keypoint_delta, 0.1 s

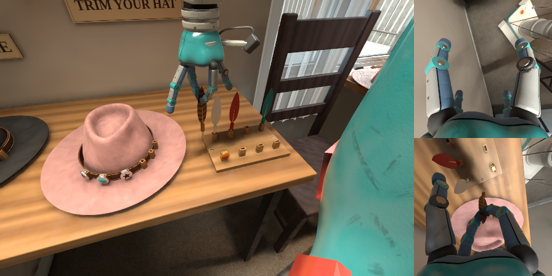R -11 181 348, -1 100 2, -79 0 -62, 126, tips 0 -80 120, 6 0 122, 0 75 122, -5 0 122. L -487 -64 -215, 0 100 0, 65 0 76, 126, tips 0 73 123, 73 0 123, 0 -73 123, -73 0 123. Base. Head -50 40. Camera 352, 0 65 76, 100 0 0

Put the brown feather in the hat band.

R443505474485501516516501482t500501500i493500496m500499500r507500496 L500500499 B500500500 E500500
